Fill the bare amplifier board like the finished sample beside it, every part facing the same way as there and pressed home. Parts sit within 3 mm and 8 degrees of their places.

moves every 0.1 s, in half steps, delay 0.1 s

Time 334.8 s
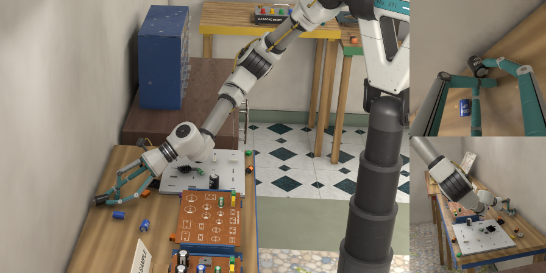C527 R436757651420551468547586519033t500530679i519506703m482505703e547680735

Ri482498495
hold
hold
hold
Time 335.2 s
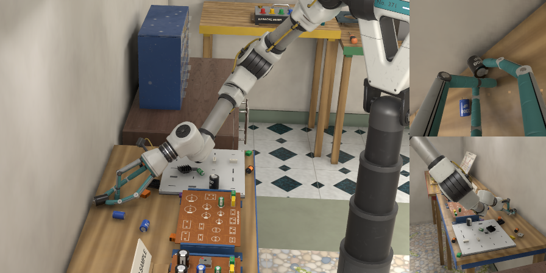C527 R436756651420551468547586519033t500530679i518506703m482506704e547680735

R507480495506500497500
R514464492516498493500
R525450484529494485500
R541448480540492474500
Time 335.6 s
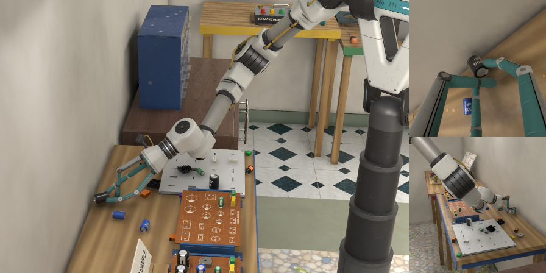C527 R437753650422554470549584524033t500530679i518506703m482506704e545677736

R559448473551488467500
R575452469557486461500
R587456464558482459500
R592458460555480455500
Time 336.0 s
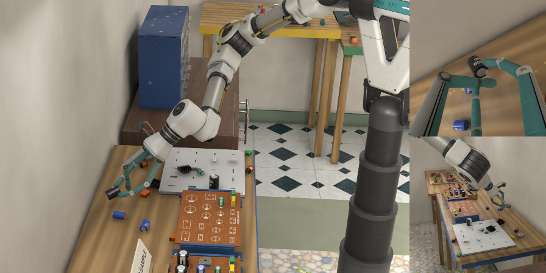C527 R446746646435574484560564548033t500530679i518506703m482506704e531663737

R594462456553478454500
R594466452552478453500
R595472450550476452500
R595476450548476451500
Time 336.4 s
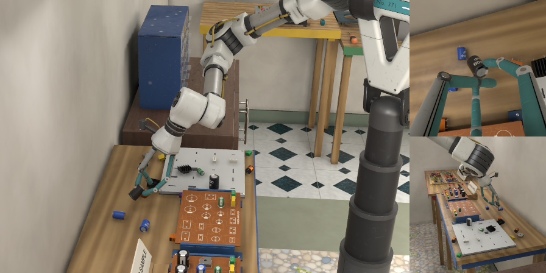C527 R463742641457590503565528571033t500530679i518506703m482506704e523660726

R594480452545476449500
R592484451544476447500
R587490453542474446500e474490375
R581494454540474445500e470468375
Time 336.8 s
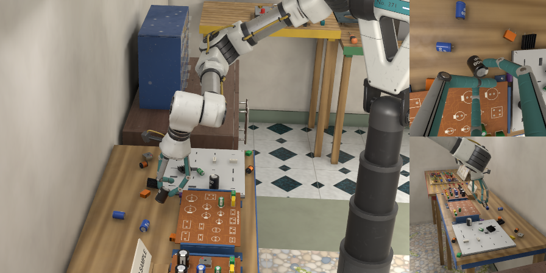C527 R481740634484596523556489582033t500530679i518506703m482506704e518661707

R567496462535476446500e470454382
R555500472529480452500e477454395
R539502481523486460500e485460413
R526504487517490470500e491468431
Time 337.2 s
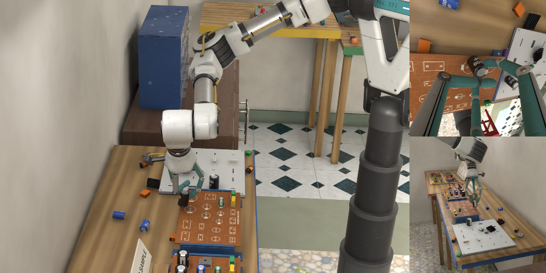C527 R493740629508590542536458583033t500530679i518506703m482505704e513656687

R514502492508494482500e497480457
R509500496
hold
hold
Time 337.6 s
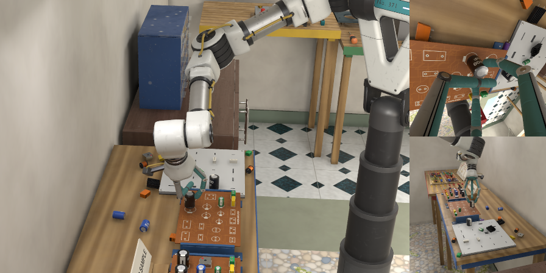C527 R496740628516587547528450582033t500530679i518506703m482505704e512651678

hold
hold
R503500499501494498500
R505502498502486497500e497492485
R505504498506480494500
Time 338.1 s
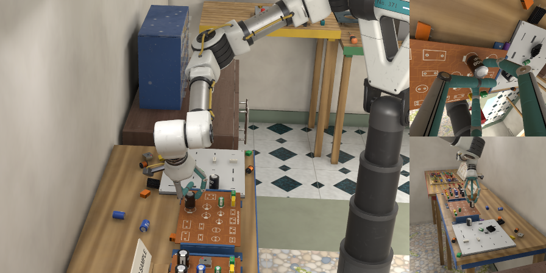C527 R496741628516587548526450583033t500530679i518506703m482505704e512651678

R505502498506480494500e497484477
R505502498503486495500
R504502500501492498500e494482490
R504504500e495484493
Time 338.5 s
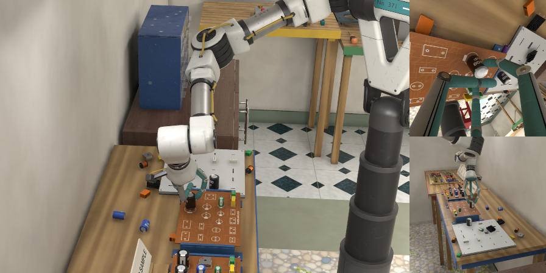C527 R496741628513585551516447583033t500530679i518506703m482505704e511649674

R503502499e495484493
R503504499
R503506499
hold
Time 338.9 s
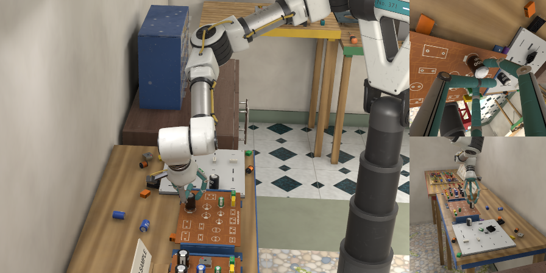C527 R496742628513585552515447583033t500530679i518507703m482506704e511647673

hold
hold
R503496502
R503488502
R503488502
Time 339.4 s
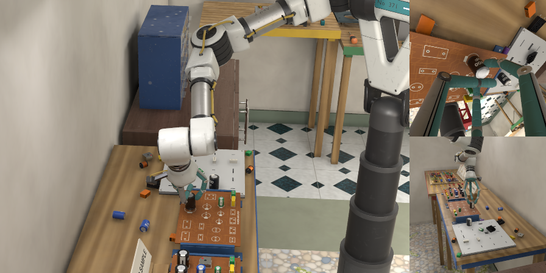C527 R496742628513585552515447583034t500530679i519508703m483507704e511647673

hold
hold
hold
hold
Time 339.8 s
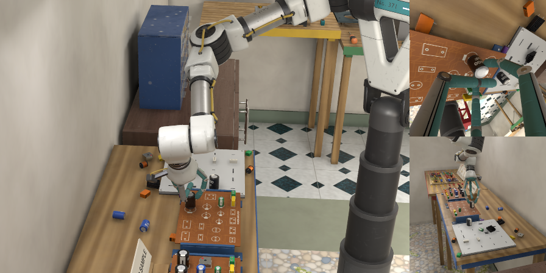C527 R496741628513585551515447584033t500530679i519508703m483505704e510646674

R503478499e493480501
R503460499e486462504
R503448499e484458505
R503450502
R504464500
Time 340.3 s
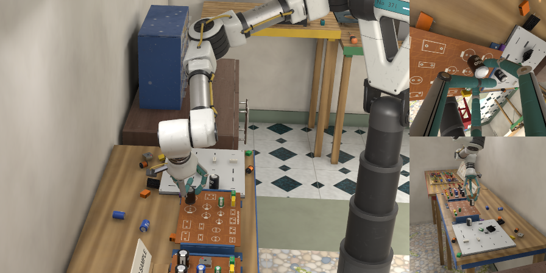C527 R496736628513585551515447584033t500530679i519508703m483505704e508642674

hold
R503492499
hold
hold
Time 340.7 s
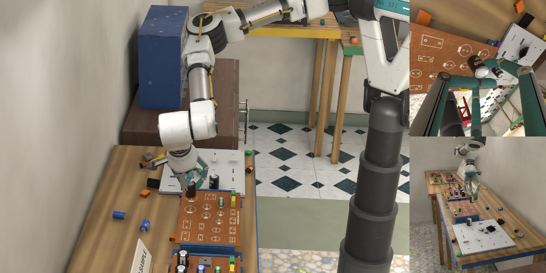C527 R496732628513585551515447584033t500530679i519508703m483505704e507639675

Rt500489508
hold
hold
hold
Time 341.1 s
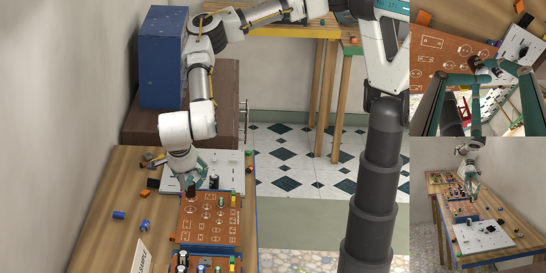C527 R496732628513585551515447584026t500520687i519508703m483505704e507639675

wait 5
R502486513493506508500
R500476528487512515500
R500472557478522527500
R499476582470530533500
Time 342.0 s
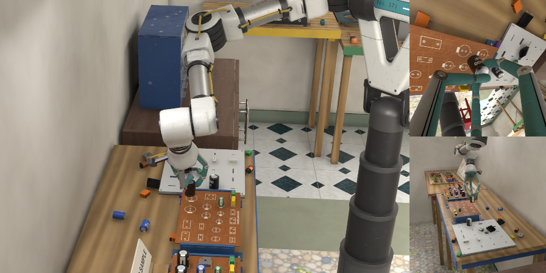C527 R496731629511587548519450585026t500519687i519508703m483505704e506638680

R498486609463538537500
R500496626458542538500
R500508638455544534500
R499516640453544533500
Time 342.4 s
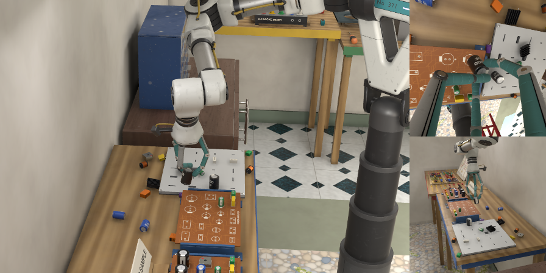C527 R494729644499596529545474586026t500519687i519508703m483505704e506634711

R498530637451544530500
R498540630450544527500
R499548615453540522500
R501550595457534519500
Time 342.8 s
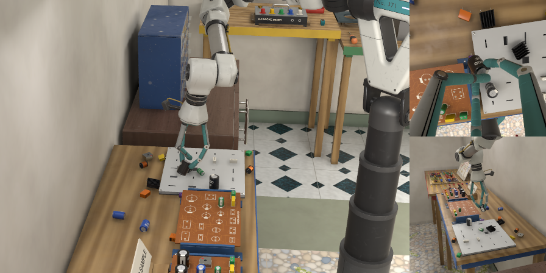C527 R492735666485599503568508573026t500519687i519508703m483505704e519625746

R502546565464526514500
R505542544472520509500
R505526524
hold
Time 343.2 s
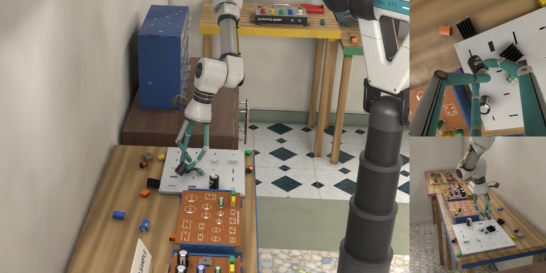C527 R491743678475596485578529556026t500519687i519508703m483505704e529617759

R502502504497502501500
hold
R503498499
hold
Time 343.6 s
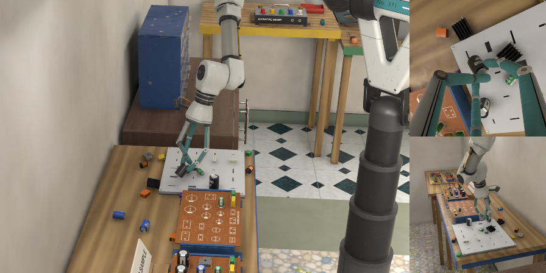C527 R491745680474595482579532553026t500519687i519508703m483505704e529617760

hold
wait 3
R500500496510496494500
R499504493520490489500
R499506490528488484500
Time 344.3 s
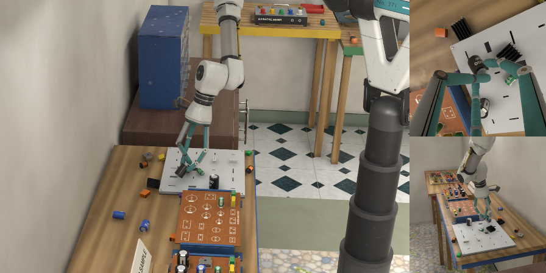C527 R491745680475596485579529554026t500519687i519508703m483505704e529617759

R500506491529486485500
R503508495521490487500
R505508498
R504506500
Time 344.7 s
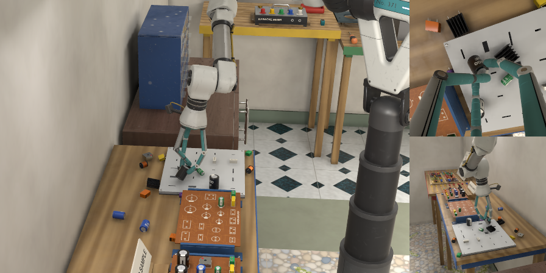C527 R491747679485599497577514563026t500519687i519508703m483505704e525622753

R503502499502500501500
hold
R503498499
hold
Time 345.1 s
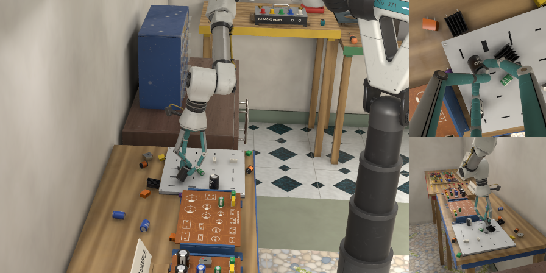C527 R491748679485599498576513563026t500519687i519508703m483505704e524624752

hold
hold
hold
R503496502
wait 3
Ri508505500m490506500
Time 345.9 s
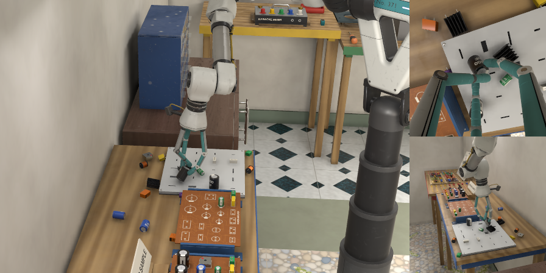C527 R491748680485599498576513563026t500519687i519508703m483505704e524623752

Ri514508500m486508500
Ri515508500m486508499
R503498499i507504499m493505499
Ri497499498m502501498
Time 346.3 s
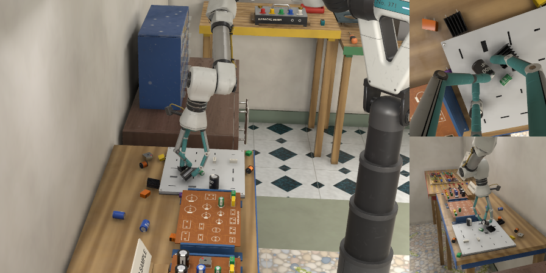C527 R491748680485599498576513563046t500519687i532515703m469513703e524623752

Ri493497499m505499499
Rt500499500m505498500
Ri497499500
hold
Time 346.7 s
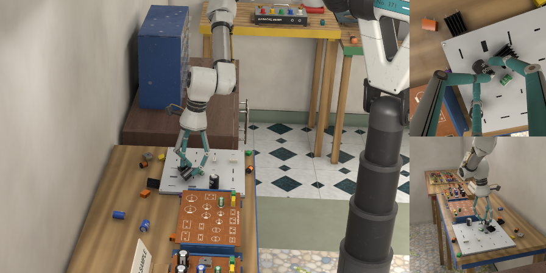C527 R491748680485599498576513563039t500519687i526513702m474512702e524623752

Rt500499500
hold
hold
R502492501500514500500
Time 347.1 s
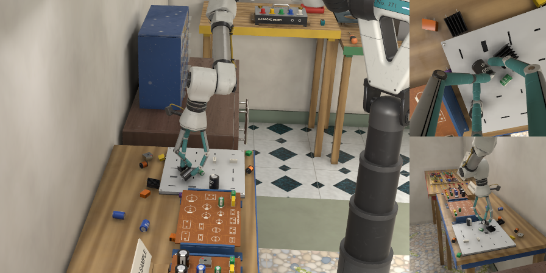C527 R491748680485599498576513563038t500519687i525513702m475512702e524623752

R500486504499530502500t500500501
R496482507498554503500m500500499
R494482510495574504500t500501500i500501499m500501498
R491486516494592506500i500501498m500502498
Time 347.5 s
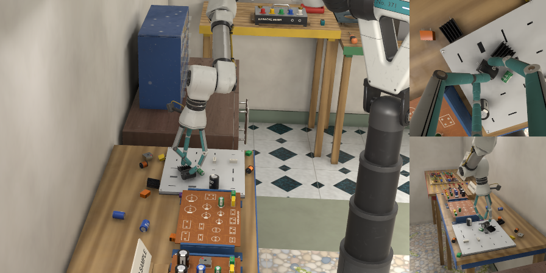C527 R491746681484599501588514546037t500519687i525513702m475512702e524623753

R487488518495604509500i500501498
R483490522493610512500
R482490524492612514500
R479492525490612517500e496498495
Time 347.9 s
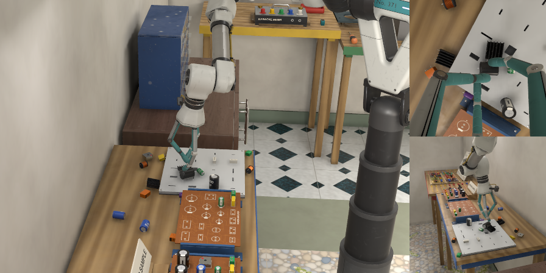C527 R488745684481598508597520488038t500519687i525514700m475514700e524624752

R479494529489612519500
R477496528490612522500
R476498530489612524500m500501499
R476500530488610525500
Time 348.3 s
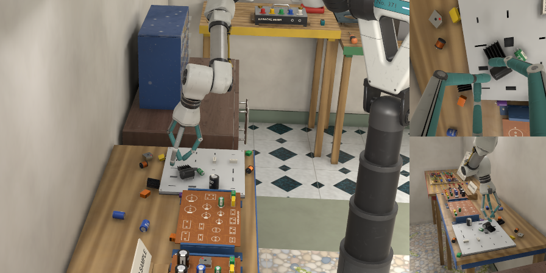C527 R483744690478596515566526430039t500519687i525514700m475514700e523624752

R475498532487610527500
R474500534486610529500
R474502534484610532500
R474504534483608534500
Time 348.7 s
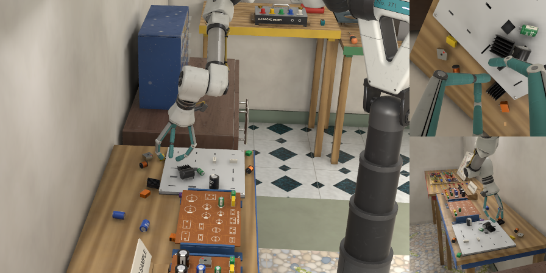C527 R478744696476594523506525403039t500519687i525514700m475515699e523625751

R475504532484606537500
R475504532483606539500
R475506532482606540500
R475508532481604542500e496510491
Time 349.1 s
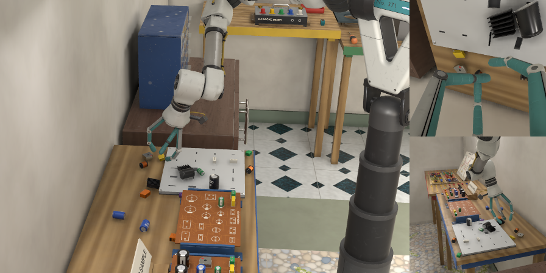C527 R473746702473591531443511418039t500519687i525514700m475515699e523627750

R475510532480602544500e494512487
R476512530480602548500
R477512528479602550500
R480514528478600552500
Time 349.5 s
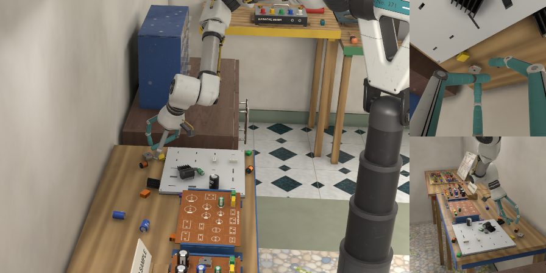C527 R468748708470588538408483466039t500519687i525514700m475515699e522629748

R480514528478598552500
R482516524476598555500
R483518522476594555500
R485518519477586553500
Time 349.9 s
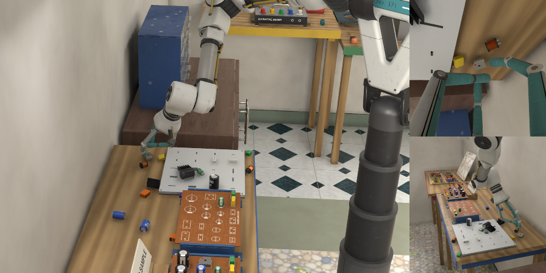C527 R464750713468584545415454524039t500519687i525514700m475515699e522634746

R490516513481574546500
R494514510485558540500
R496512507488544530500
R500508504492526518500
